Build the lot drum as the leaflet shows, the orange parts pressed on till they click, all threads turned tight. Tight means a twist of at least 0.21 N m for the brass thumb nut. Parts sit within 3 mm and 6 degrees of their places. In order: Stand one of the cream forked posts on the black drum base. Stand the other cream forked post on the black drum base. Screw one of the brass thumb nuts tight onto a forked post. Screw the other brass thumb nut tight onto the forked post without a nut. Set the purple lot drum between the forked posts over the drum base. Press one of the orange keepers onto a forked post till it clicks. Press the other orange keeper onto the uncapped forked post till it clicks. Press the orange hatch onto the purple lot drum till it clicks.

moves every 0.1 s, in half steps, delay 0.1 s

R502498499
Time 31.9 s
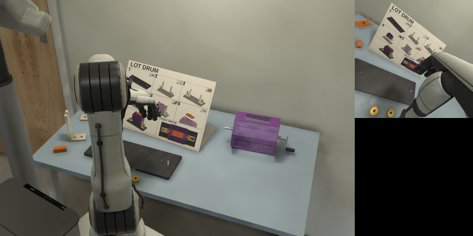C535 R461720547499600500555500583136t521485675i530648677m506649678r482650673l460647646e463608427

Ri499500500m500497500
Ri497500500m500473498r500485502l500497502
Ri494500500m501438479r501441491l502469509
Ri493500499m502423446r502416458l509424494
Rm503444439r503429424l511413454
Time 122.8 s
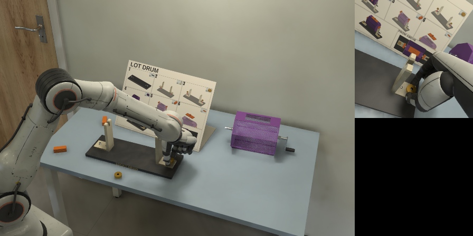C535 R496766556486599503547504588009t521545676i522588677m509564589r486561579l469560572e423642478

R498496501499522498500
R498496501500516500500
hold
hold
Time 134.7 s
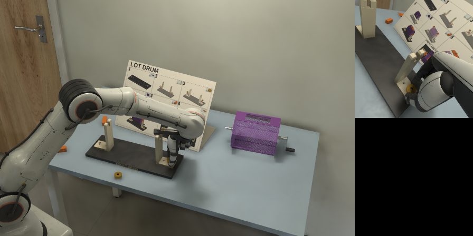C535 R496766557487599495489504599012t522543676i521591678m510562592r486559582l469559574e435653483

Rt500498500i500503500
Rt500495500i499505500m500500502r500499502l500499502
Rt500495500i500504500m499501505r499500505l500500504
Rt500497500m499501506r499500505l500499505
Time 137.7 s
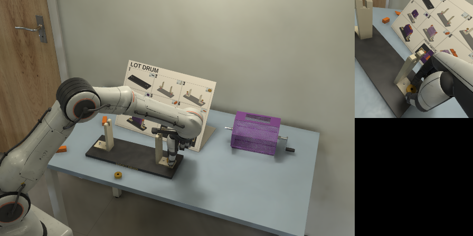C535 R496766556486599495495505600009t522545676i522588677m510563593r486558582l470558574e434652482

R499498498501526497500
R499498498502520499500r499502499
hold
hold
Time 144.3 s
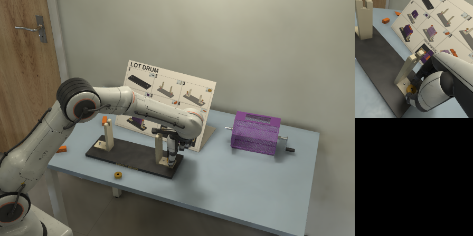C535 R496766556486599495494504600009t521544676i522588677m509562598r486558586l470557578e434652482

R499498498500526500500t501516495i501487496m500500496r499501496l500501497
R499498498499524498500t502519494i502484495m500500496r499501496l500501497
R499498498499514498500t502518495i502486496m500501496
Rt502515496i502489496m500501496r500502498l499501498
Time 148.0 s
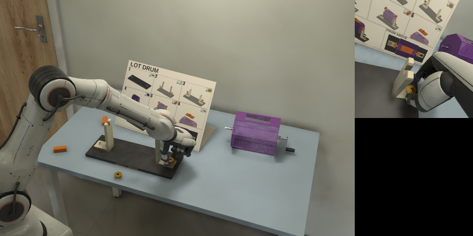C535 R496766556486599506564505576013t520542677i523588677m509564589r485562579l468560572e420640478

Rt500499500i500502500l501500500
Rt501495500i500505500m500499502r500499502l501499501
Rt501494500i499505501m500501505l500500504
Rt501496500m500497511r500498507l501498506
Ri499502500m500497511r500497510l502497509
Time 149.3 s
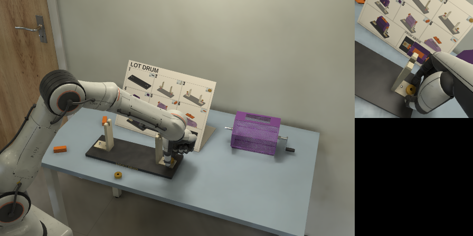C535 R496766557487599499528505596021t521537677i521596678m509562605r486557593l469556584e425644479

R499498498501442502500
hold
hold
hold
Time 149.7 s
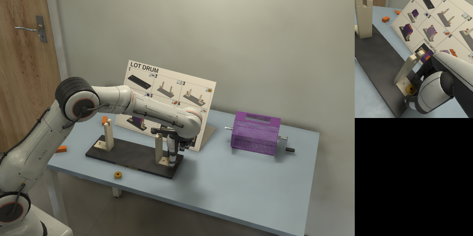C535 R496766556488599495494505600021t521537677i521596678m509562605r486557594l469556585e433651482

R497500499499500503500t501503500i500496500
R496500500500500504500t500508500i500491500
Rt500508500i500491500
Rt501508498i501492498m500500499r500500499l501500499
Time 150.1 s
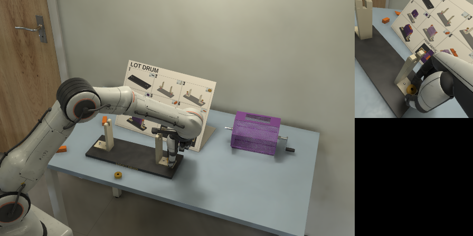C535 R495766556485599495494504600014t521542677i521592679m509562605r486557594l469556585e434652482

Rt502516495i503483494m500500496r500500496l501501496
Rt503526491i505473490m500499495
Ri504474491m500500495r500500496l501501496
Rt503527491i505471489m500500495r500500496l501501497
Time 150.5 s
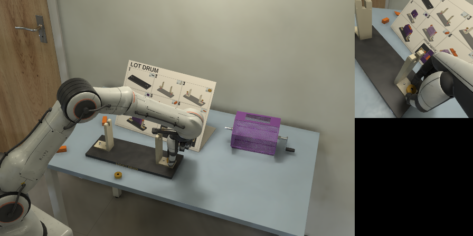C535 R496766557485599495494504600011t521544676i522591678m509561601r486557590l470556581e434652482

Rm500500496r500501496l501501497
Rm500500496r500501496l500501497
Rm500500496r500501496l500501497
R497496499497510499500m500500496r500501496l500501497
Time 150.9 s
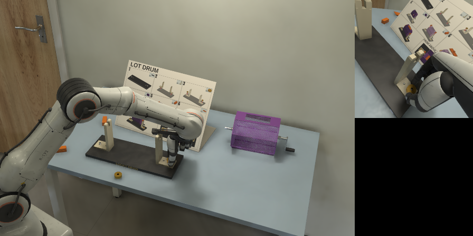C535 R496766556486599496494504600011t521544676i522591678m510562596r486558585l470558577e434652482

R497496499497520499500m500500496r500501496l500501497
R497496499498524501500m500501496r500501497l500501497
R499496498500522500500
R499496498499514498500m499502498r499502498
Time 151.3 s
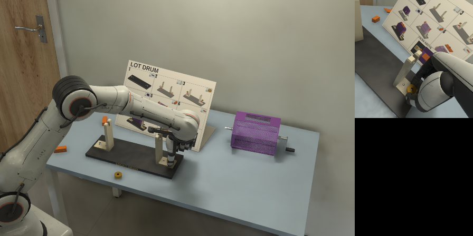C535 R496766556484599498509504600010t521544676i522589677m510562590r486559581l469559573e432650481

Rt503524492i503478492l500500499
Rt503520494i502482494m500501499
Rt504523493i503479493r500501499
Rt504526492i503477492
Rt505527491i504475491
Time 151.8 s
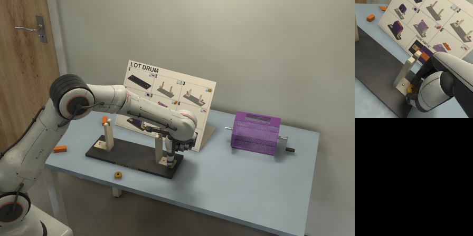C535 R496766556485599498512504599010t520544676i522588677m509564589r485561580l468559572e431648480

hold
hold
R500494500
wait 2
R499494498500512500500
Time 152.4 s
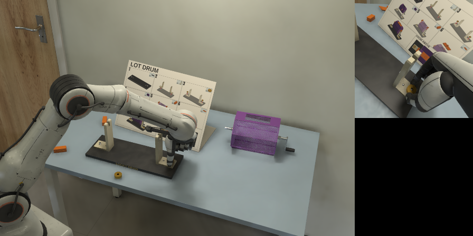C535 R496766556485599497512504599010t521544676i522588677m510564589r486561579l468559572e431648480

R501494497500522500500
R501496497500526500500
R499496498500524500500
R499494498499516498500
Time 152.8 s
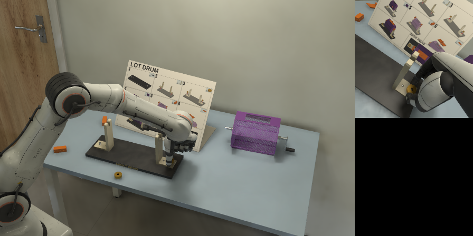C535 R496766556484599500527504596010t520544676i523588677m510564589r486561579l468559572e428646479

hold
Rt506528490i503476491
hold
R502496499500502500500
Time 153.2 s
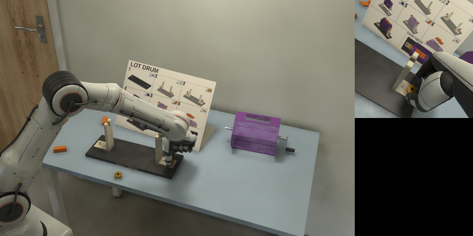C535 R495766556485599500531505595010t520544676i522588677m510564589r486561579l468559572e427645479

R502494499500508500500
R501494497500514500500
R499494498500512500500
hold
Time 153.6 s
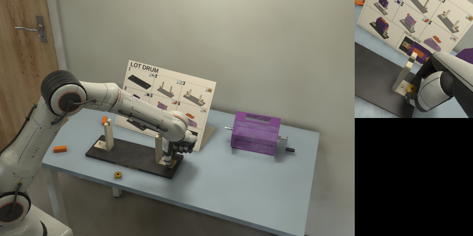C535 R496766556484599501537505593010t523545676i522588677m510564589r486561579l468559572e426644479

Rt503524492i503478493
Rt504527491i504476492
R500494500499502498500
R500496500500510500500i504475491
R499496498500520500500
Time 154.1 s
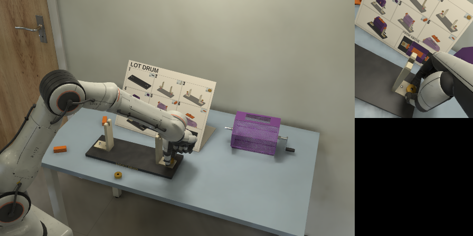C535 R496766556485599501539505592010t523544676i522588677m510564588r486561579l468559572e425644479

R499494498500526500500
R499494498499524498500
R499496498499516498500
hold
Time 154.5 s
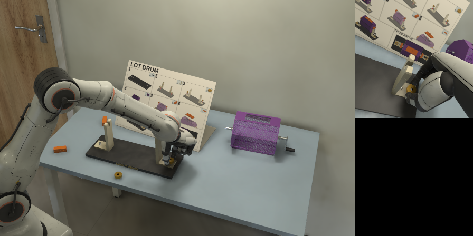C535 R496766556485599504554505584010t523544676i522588677m510564588r486561579l468559572e422642478

hold
R500494500500502500500
R500494500500508500500
R499496498500516500500
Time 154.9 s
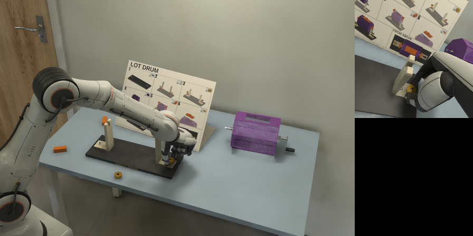C535 R496766556485599505556505583010t522544676i522588677m510564588r486561579l468559572e422641478

R499494498500520500500t503528490i504476491
R500494500500514500500
hold
hold
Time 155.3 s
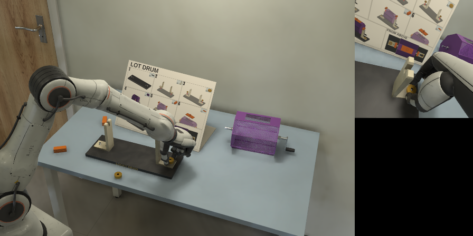C535 R496766556485599506564505577010t521544676i522588677m510564588r486561579l468559572e420640478

Rt503521493i503482494
Rt501507498i501494498
Rt500499500i500501500
Rt500499500
R499496498t500499500i500502500
Rt501499500i500503500
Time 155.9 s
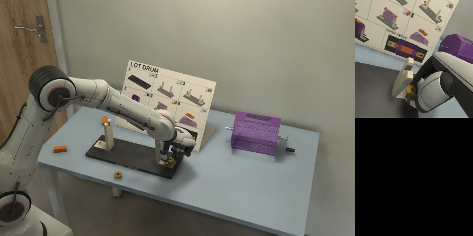C535 R496766556486599506564504576014t521541676i522589677m510564589r486561579l468559572e419640478

Rt501496500i500505500m500499502r500499502l500499502
Rt501495500m500500503
Ri499504500m500497511r500497509l501497507
Rt500499500m499497511r500498506l501499504
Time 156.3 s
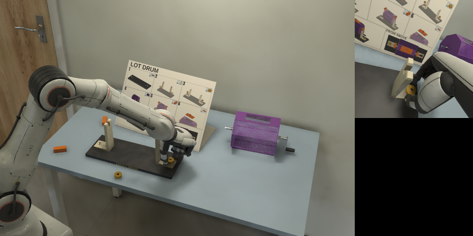C535 R496766556486599506564505576019t521538676i522594677m510563590r486560581l468559573e419640478

Rm499499509l502498508
R501498497499498498500m499502505r500500503l501499506
R501496497499492498500m500500503
R499496498499470498500i500499500m500500503r500500503
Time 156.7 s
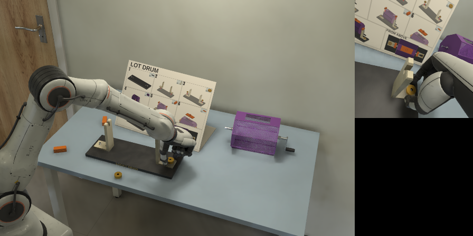C535 R496766556486599506564505577021t521537676i521597677m509561601r486558588l470556582e419640478

R500498500500448500500m500500503r500500503l501500502
R501500502500436500500r500500503
R498500501501422502500r500500503
R496498502501414502500m500501501r500499502
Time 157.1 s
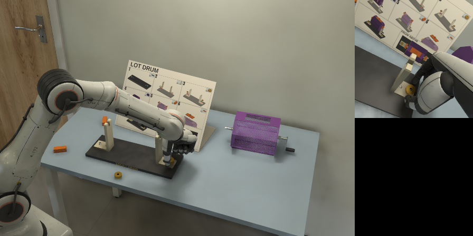C535 R496766556486599500536505593021t521537676i521597678m509561605r486558592l470556585e425644479

R500498500501444502500
R499498498502478504500
hold
hold
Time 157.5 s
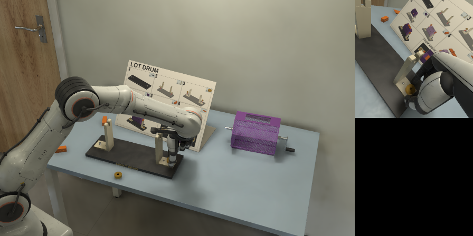C535 R496766556487599495495505600021t521537676i521597678m509562605r486557594l470556585e433651482

hold
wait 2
R498500501
hold
hold
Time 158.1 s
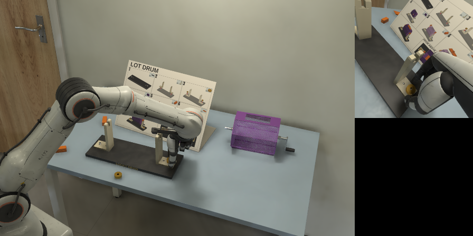C535 R496766556486599495495504600021t521537676i521597678m509562605r486557594l470556585e434652482

hold
R497498499499498498500t500502500
R496498497t500507500i500493500
Rt500511500i501490500
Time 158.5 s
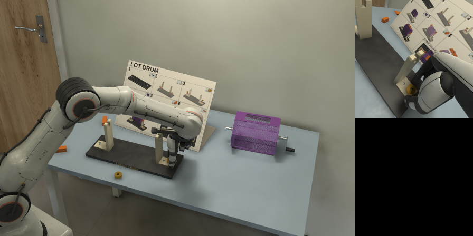C535 R496766557487599495494505600020t522538676i521596678m509562605r486557594l470556585e434652482

R499496498t500510500i501490500
Rt500501500i500499500l500500499
Rt501511496i501490496m500500497r500501497l500500497
Rt502522492i503479492m500499495r500500496l501500496
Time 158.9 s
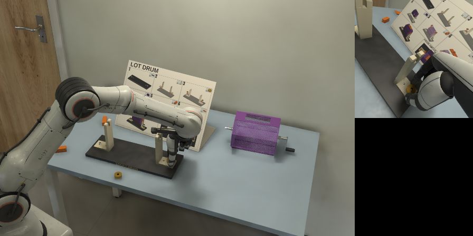C535 R496766556487599494494505600012t521543677i522590678m509562605r486557594l470556585e434651482

Rt503527490i504474490m500500495r500500496
Ri504476491m500500495r500500496l501501496
Rt503527491i504474491m500500495r500500496
Rr500500496l501501497
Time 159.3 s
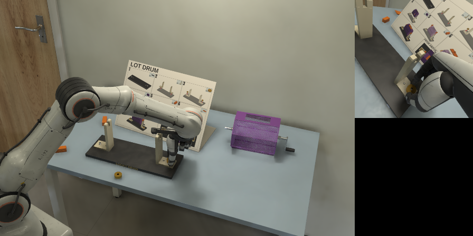C535 R496766556487599494494505600009t521545676i522589677m509562599r486557588l470556580e434652482

Rm500500496r500501496l500501497
Rm500500496r500501496l500501497
hold
Rm500500496r499501496l500501497
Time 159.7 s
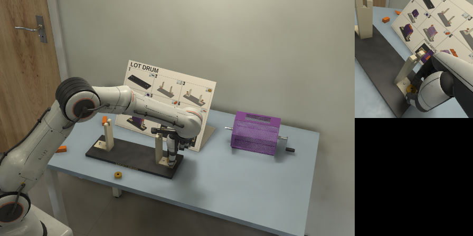C535 R496766556487599494494505600009t521545676i522588677m509562594r486558584l470558576e434652482

hold
Rm500501497r499502498l500501498
hold
R499496498500504500500t504528491m500502498r500502499l500501499
R499496498500512500500
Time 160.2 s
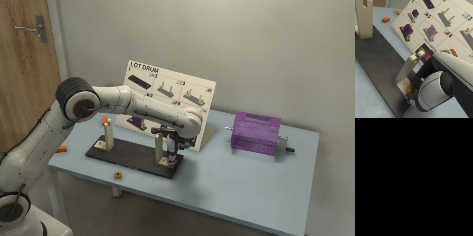C535 R496766556487599494494505600009t521545676i522588677m509563590r486559581l469559573e434652482

R501496497500512500500
R500496500500508500500
R500496500
hold
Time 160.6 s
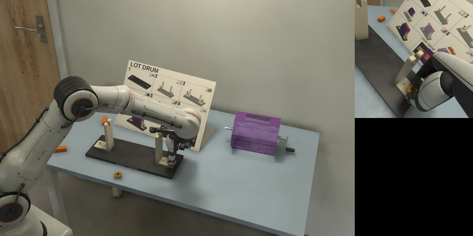C535 R496766556486599495500505600010t521545676i522589677m510564589r486560580l469560572e433650482

hold
R500496500502508499500
R501496497502514499500
R501496497500512500500
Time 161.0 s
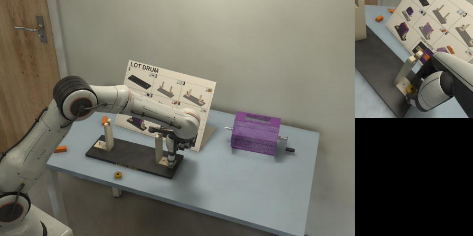C535 R496766556486599496503505600010t520545676i522588677m510564589r486560580l469560572e432650481

hold
hold
R500496500501508497500
R500496500501516497500
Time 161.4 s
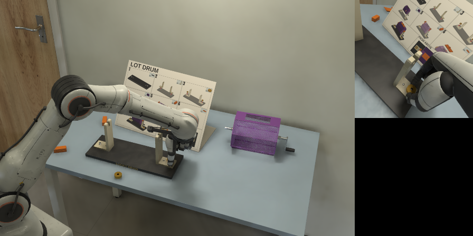C535 R496766556486599496507505600010t520545676i522589677m510564589r486560580l469560572e431649481

hold
R502496499500506500500t506528491r499501499
hold
hold
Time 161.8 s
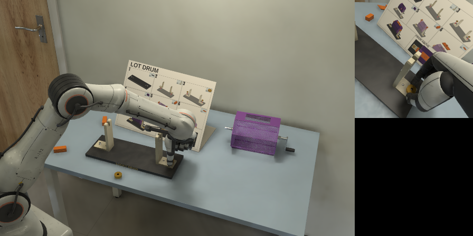C535 R496766556486599497514505599010t520545676i522588677m510564589r486561580l469560572e430648480

R501496497502508499500
R501496497502514499500
R502496499500512500500
hold
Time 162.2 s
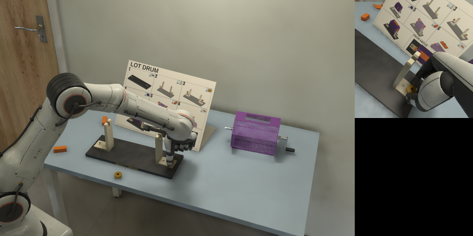C535 R496766556486599498519504598010t520545676i522589677m510564589r485561579l469560572e429647480

hold
R502496499501510497500t507528490i504475491
R501496497501516497500
hold
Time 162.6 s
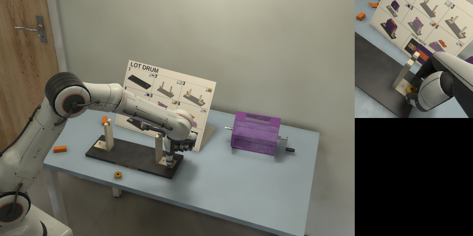C535 R496766556486599499524505597010t520545676i523588677m510564588r485561579l469560572e428646480

R502496499500506500500
hold
hold
R500496500502510499500
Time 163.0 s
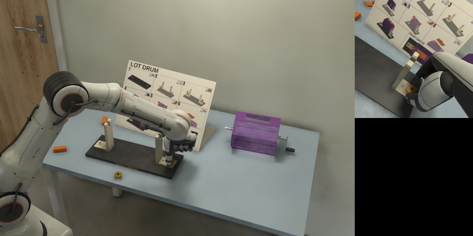C535 R496766556485599499527505596010t520545676i523588678m510564588r485561579l469560572e427645479

R502496499502516499500
R502496499499512498500
Rt509529490
hold
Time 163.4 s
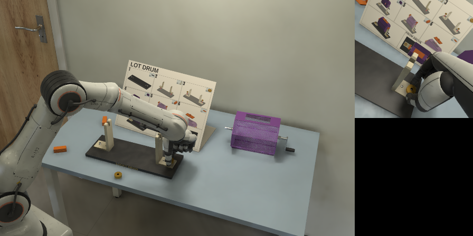C535 R496766556486599500534505594011t520544676i523588677m510564588r485561579l469560572e426644479

R502496499502502499500
hold
hold
R502496499500510500500
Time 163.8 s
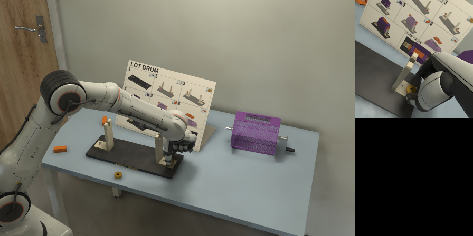C535 R496766556486599500534504594011t520544676i523588678m510564588r485561579l469560572e426644479

R502496499500516500500
hold
R500496500501506497500
Rt510529490
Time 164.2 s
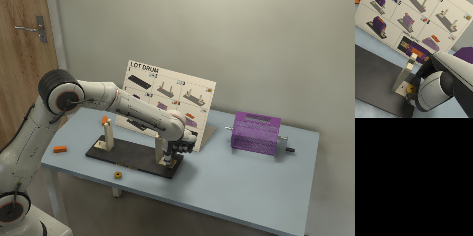C535 R496766556485599501540505592011t520544676i523588678m510564588r485561579l469560572e425644479

hold
R502496499
R502496499500510500500
R502496499500516500500
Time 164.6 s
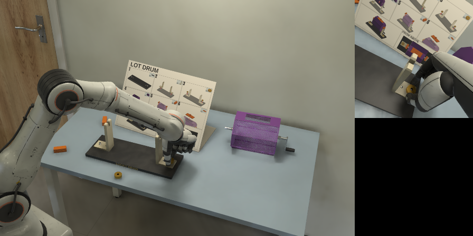C535 R496766556486599501541505591011t520544676i523588678m510564588r485561579l469560572e424643478

R502496499502512499500
Rt512529490
hold
hold
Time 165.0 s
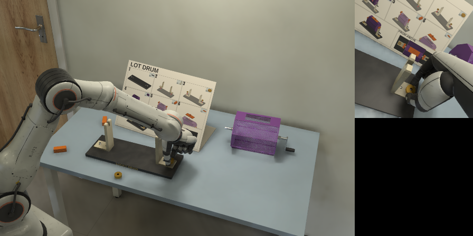C535 R496766556486599503546504589011t522544676i523588677m510564588r485561579l469560572e423642478

R494498501500512500500t508530490i503477492
R494498501500524500500
R494498501500528500500
R495498503500524500500
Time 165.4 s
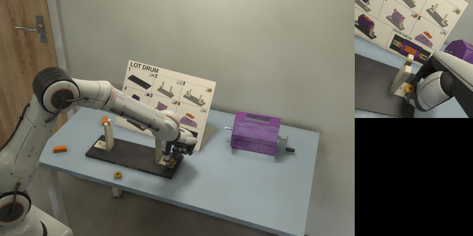C535 R497766556487599504556504583010t522544676i522587677m510564588r485561579l469560572e422641478

R495498503500516500500
R495498503
Rt505528490
Rt496521493i504478492m500500501
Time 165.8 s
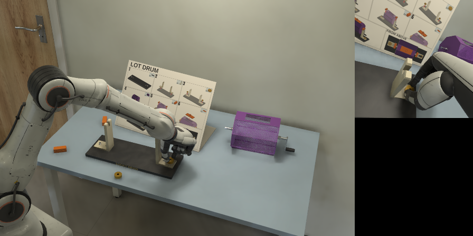C535 R497764556487599506563504577000t529553674i523580675m510564588r485561579l469560572e419640477

R496508500i503484494
R496502500t495511496i501492497m500500503r500499502l501499502
R495494498t494496500i499506501m499500507r501497509l502497507
R495490498t493485502i498515503m499498514r500498508l502495509
